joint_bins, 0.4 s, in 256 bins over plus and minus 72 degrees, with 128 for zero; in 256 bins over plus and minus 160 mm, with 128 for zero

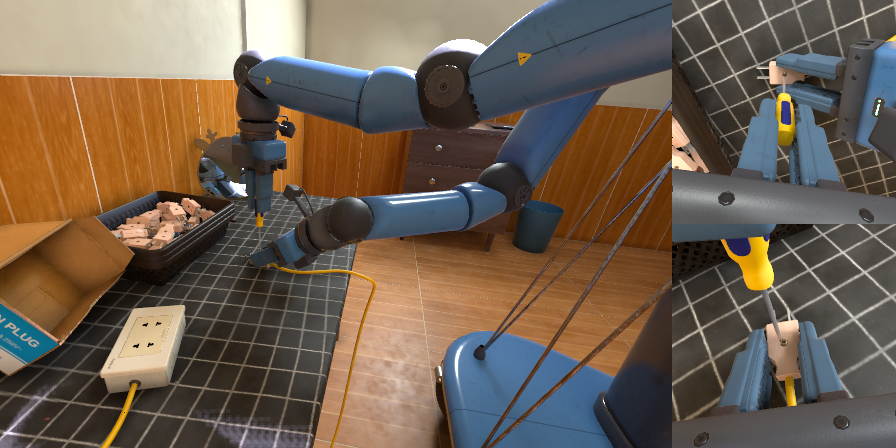R joints -29 19 70 -47 -56 -117, 664 -45 540, 78 -26 -57, -32 -95 1, 25. L joints -24 58 38 -1 -96 85, 671 -47 652, 1 1 -100, -87 49 0, 15. Torso joints 375. Camera 450 513 879, 12 -91 -40, -99 -16 7

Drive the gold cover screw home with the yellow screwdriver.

128 128 128 128 128 128 1 128 127 130 128 127 39 1 128
